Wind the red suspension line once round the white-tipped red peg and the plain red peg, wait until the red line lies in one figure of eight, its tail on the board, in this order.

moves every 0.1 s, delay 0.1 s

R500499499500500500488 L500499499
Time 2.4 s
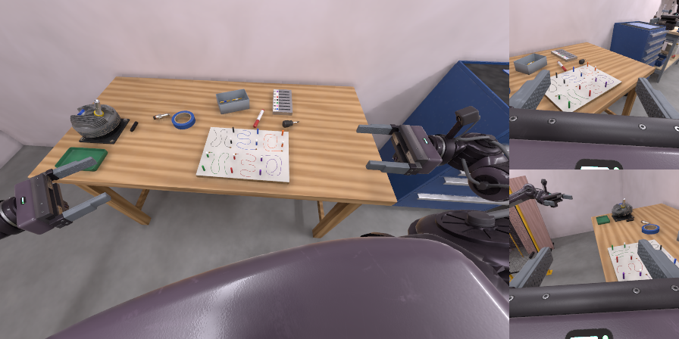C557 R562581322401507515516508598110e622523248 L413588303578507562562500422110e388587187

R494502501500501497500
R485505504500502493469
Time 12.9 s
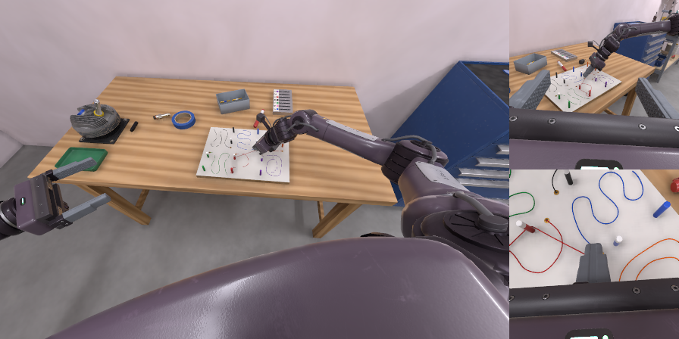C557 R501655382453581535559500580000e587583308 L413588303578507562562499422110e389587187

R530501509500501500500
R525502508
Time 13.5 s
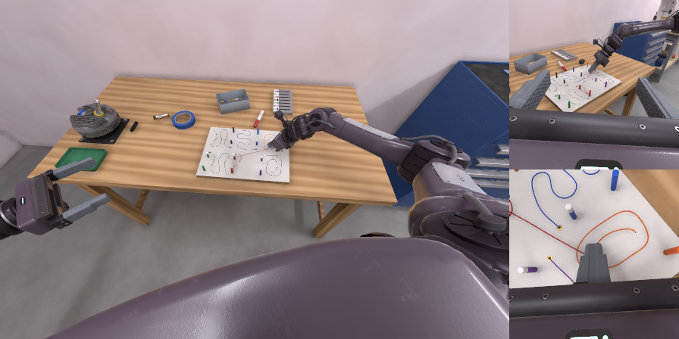C557 R516657387453581535561500580000e594580305 L413588303578507562562499422110e388587187

hold
hold
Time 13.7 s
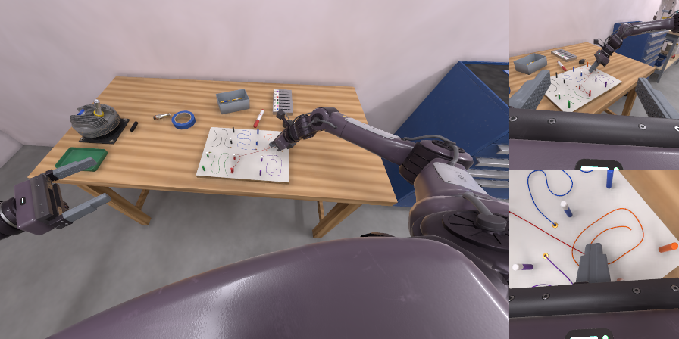C557 R517657387453581535561500580000e594580305 L413588303578507562562499422110e388587187

hold
hold
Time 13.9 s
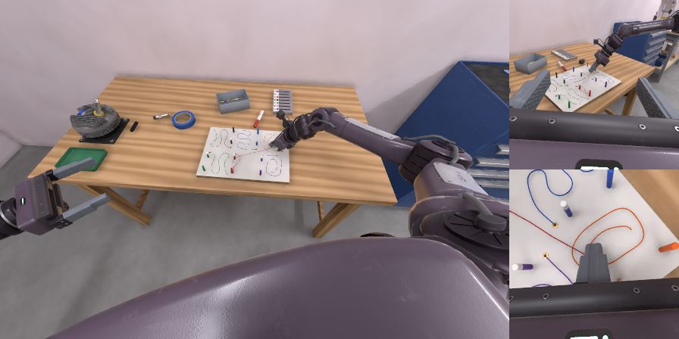C557 R517657387453581535561500580000e594580305 L413588303578507562562499422110e388587187

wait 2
R500498499
hold
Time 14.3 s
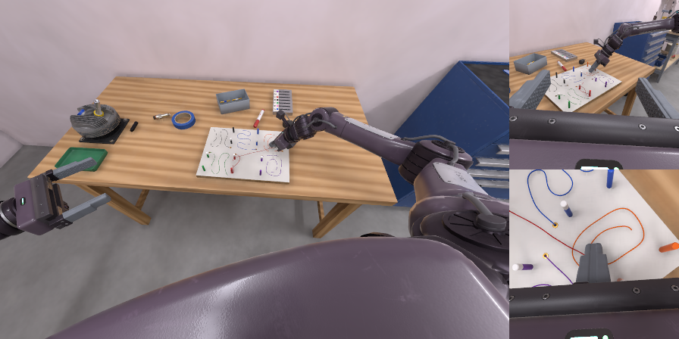C557 R517657387453581535561500580000e594580305 L413588303578507562562499422110e388587187

hold
hold
R501499499500500500516
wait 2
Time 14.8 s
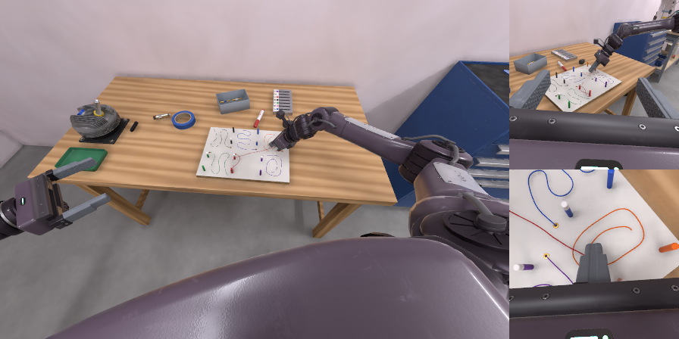C557 R517656387453581535561500580000e594580305 L413588303578507562562499422110e388587187

hold
hold
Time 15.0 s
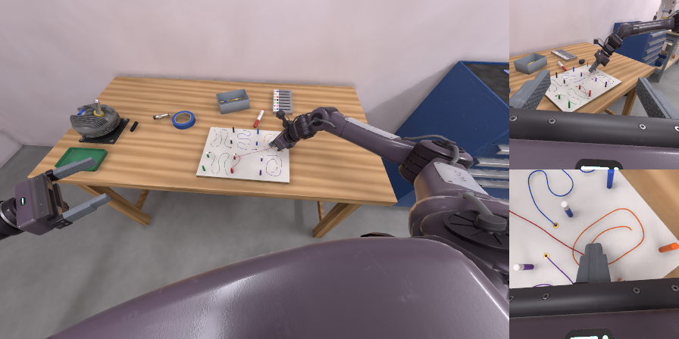C557 R517656387453581535561500580000e594580305 L413588303578507562562499422110e388587187

hold
hold
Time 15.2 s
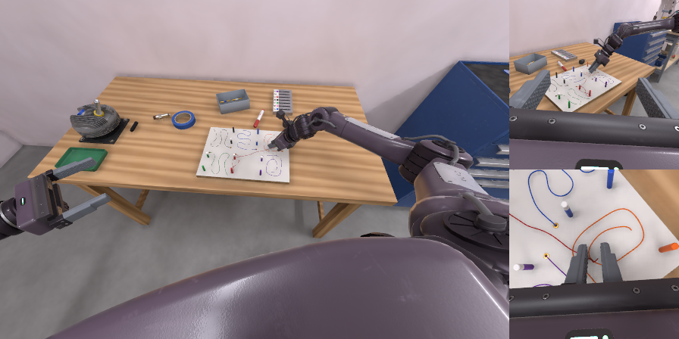C557 R517656387453581535561500580016e594580305 L413588303578507562562499422110e388587187

hold
R500495499
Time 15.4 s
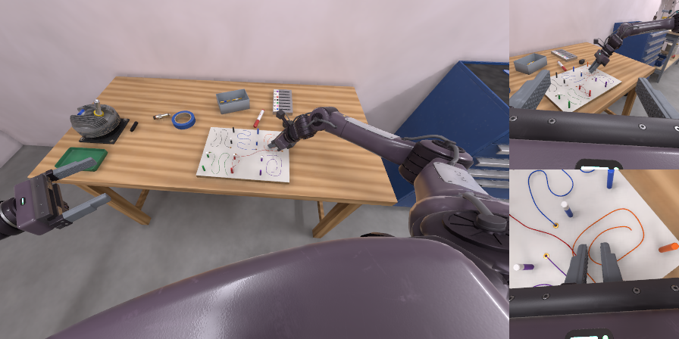C557 R517656387453581535561500580016e594580305 L413588303578507562562499422110e388587187

R500485498
R500473496501500501503
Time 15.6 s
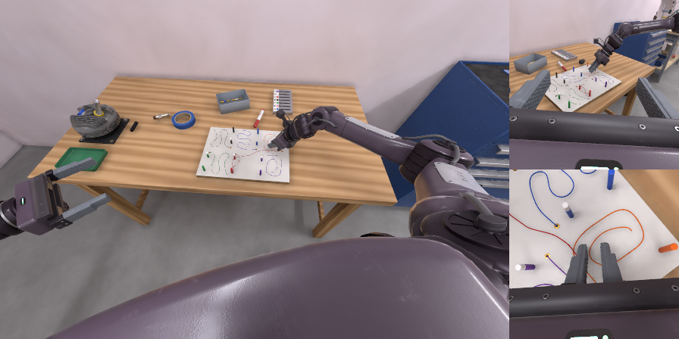C557 R517655387453581535561500580016e594580305 L413588303578507562562499422110e388587187

R499463492502500502500
R497459487503500503540
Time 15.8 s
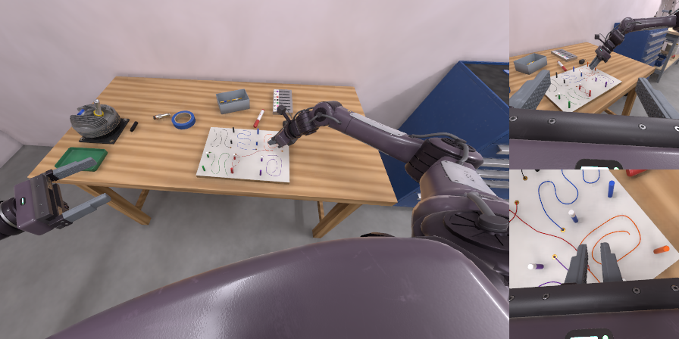C557 R517648386453580536561500580016e596578305 L413588303578507562562499422110e389587186

R495459481503500504500
R494462476503500505540
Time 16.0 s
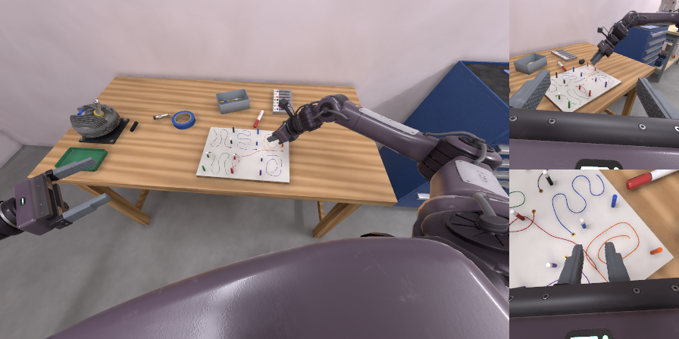C557 R516639383451578538561499580034e600575303 L413588303578507562562499422110e388587187

R493465473504500505540
R492469469503500505540
